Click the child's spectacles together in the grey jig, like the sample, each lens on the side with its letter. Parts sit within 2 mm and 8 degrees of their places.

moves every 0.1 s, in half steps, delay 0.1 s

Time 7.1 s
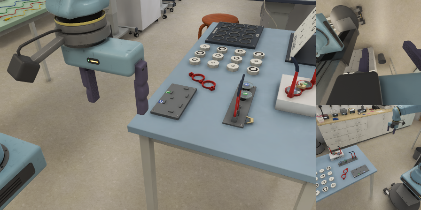C536 R475562335500600500591500458072e401490363

hold
B500498495
B500493483
B500487466
B500481451
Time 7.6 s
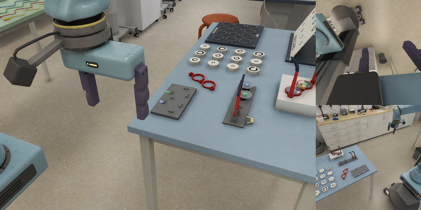C536 R476562331500600500589500455072e402490362

B501476441
B503473434
B504473433
B505474436
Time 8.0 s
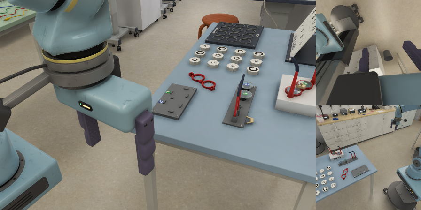C536 R479562309500600500580500439072e411490353

B506478444
B505484457
B503491472
B501498488
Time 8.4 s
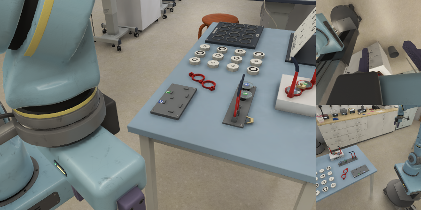C536 R479562290500600500569500428072e420490344

hold
hold
hold
hold
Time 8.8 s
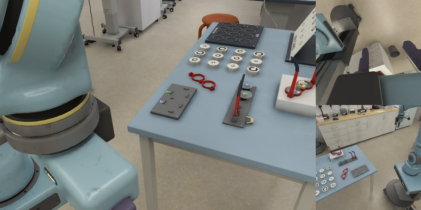C536 R479562290500600500568500427072e420490343

hold
R505500520500500500460
R513502545500502500460
R523512578500502500460
R532526601500504500467
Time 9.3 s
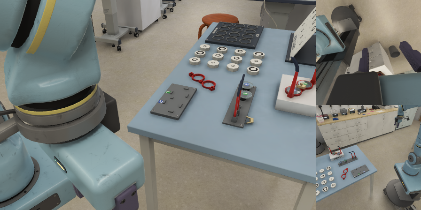C536 R480562294500600500568500427060e419490345

R535534614
R535538619500504500500
R536538617500504500500
R535540619500504500500
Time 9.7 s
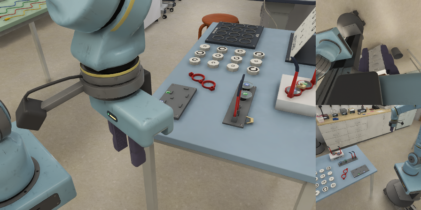C536 R487569318500600499566500425027e418489351

R534540616500504500500
R535538614
R536540617502504500500
R536540617
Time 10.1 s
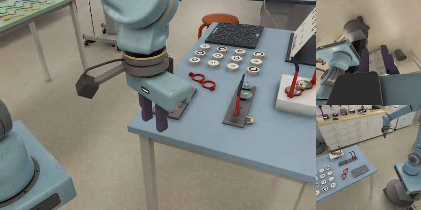C536 R495578344500600499564499423027e423490354

R536540617500504500500
R536540615500504500500
R535542614500504498500e566522515
R535542614500504498500
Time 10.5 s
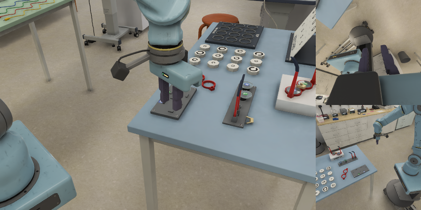C536 R503587370499600500562500422027e435493357

R536542617500504500500
R536542617500504500500
R536542617502504500500
R536542615502504499500
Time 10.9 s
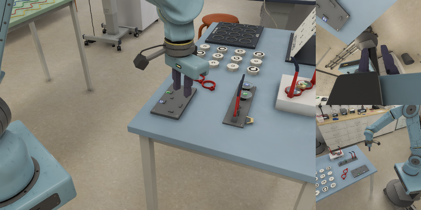C536 R511596396500600499560500420027e451500364

R537542613500504498500
R536544617500504500500
R536546617500504500500
R535544614500504500500
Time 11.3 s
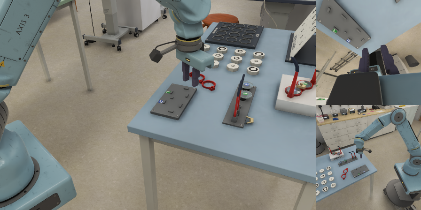C536 R519606421500600500557500418027e465511379

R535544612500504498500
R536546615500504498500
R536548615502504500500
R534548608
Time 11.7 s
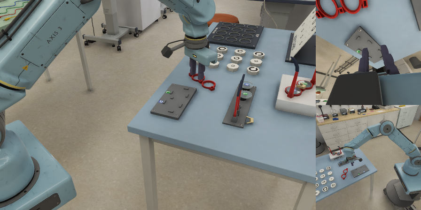C536 R526616447500600499555500416027e474527397

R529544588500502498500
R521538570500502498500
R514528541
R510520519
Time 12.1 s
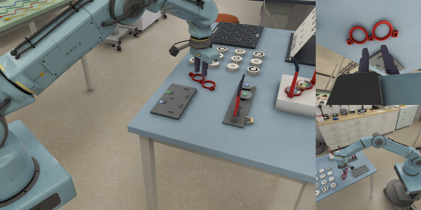C536 R532625467500600500553500415027e479546412

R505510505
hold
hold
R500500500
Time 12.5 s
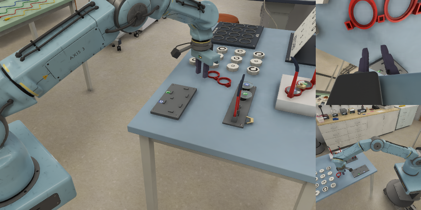C536 R533628469500600500553500415027e479550414

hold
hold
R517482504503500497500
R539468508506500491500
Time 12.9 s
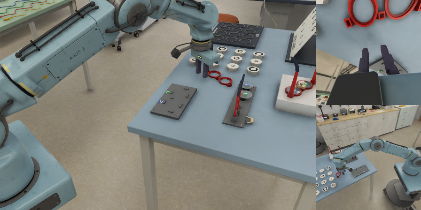C536 R533628469500600500553500415027e479550414

R563478512508500486500
R574498517510500484500
R552514513507500489500
R526520505503500495500
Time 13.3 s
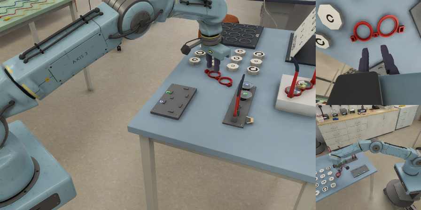C536 R545624472509599506553500415027e482556415

R508514502
R502506500
hold
hold
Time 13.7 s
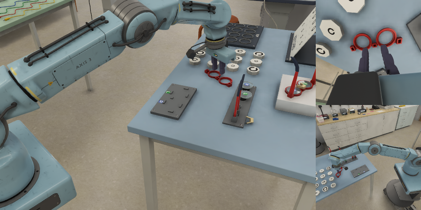C536 R548627473511599507553500415027e483561416

hold
R506514501
R510528502
R508532502
R504522501
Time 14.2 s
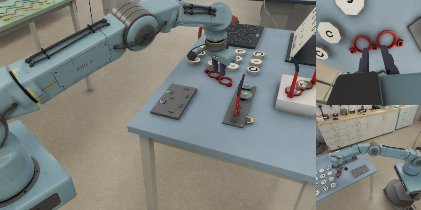C536 R549630473511599507553500415027e483564417

R502514499
R503508497500500500490
R503502497
hold
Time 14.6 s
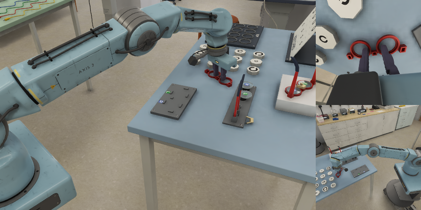C536 R550634473511599507553500415026e484567417

hold
hold
R500502502500500500497
hold
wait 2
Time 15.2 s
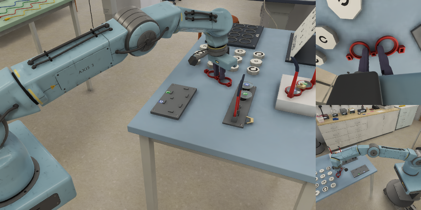C536 R550634473511599507553500415020e484567417

R492490492500488500500
R482480483500472498500e505442466
R471476470502454499500
R460480463502440499500
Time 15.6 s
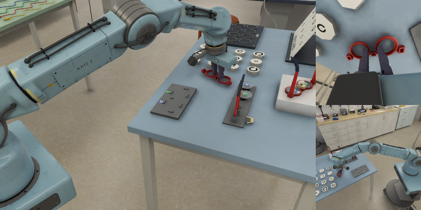C536 R548631470511599509565500424020e484561414

R452482455503426497500
R442482446505412497500
R437482438504404499500
R434484437504400499500
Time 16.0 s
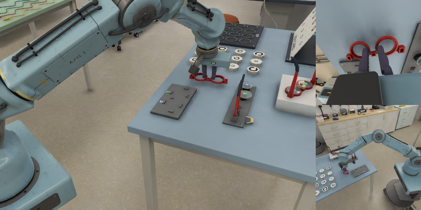C536 R537627460505598517596500474020e485544398

R432488437506398501500
R434490437505400503500e512482414
R436494436503402503500e512490422
R438496436503404503500
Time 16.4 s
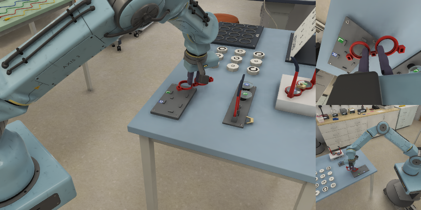C536 R522625446490598519588500548020e487536379

R444502444503416505500
R459508458501436504500
R472514472501458504500
R486516484501478502500
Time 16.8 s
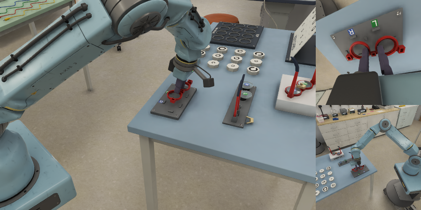C536 R511625435480597512548500588020e488534368

R496512493500490502500
R498506500
R500504500
hold
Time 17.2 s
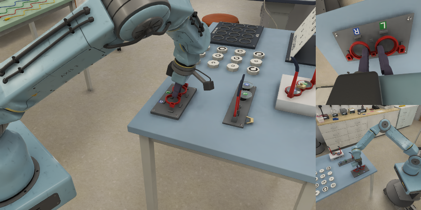C536 R510627434478597510542500591020e489536366

hold
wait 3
R498506501
R495512503500500502500
R497512503
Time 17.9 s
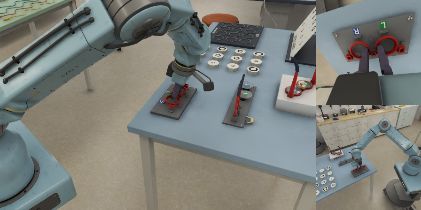C536 R510628434478597510542500591020e490536367

R500510500
R502506499
R502504499500500498500
R502502500500500494500
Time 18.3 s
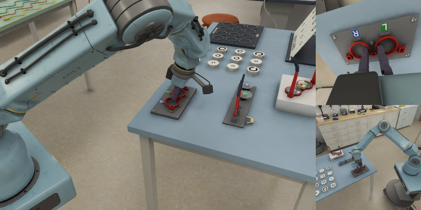C536 R510630434477597510542501591020e490538367

R500502500496500491500
R500502500494500490500
R500504500496500491500
R500504500498500493500
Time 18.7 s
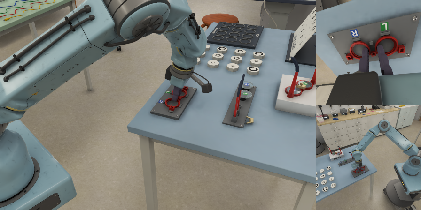C536 R510631434483598508542500591020e489535369

R500502500497500495507
hold
hold
hold
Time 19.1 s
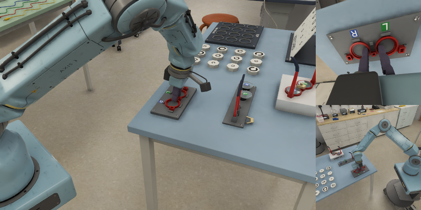C536 R510631434486599506542500591026e488534370

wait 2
R498498500
R500494498500502500519
R513484497500514500500
R533474500499530498500
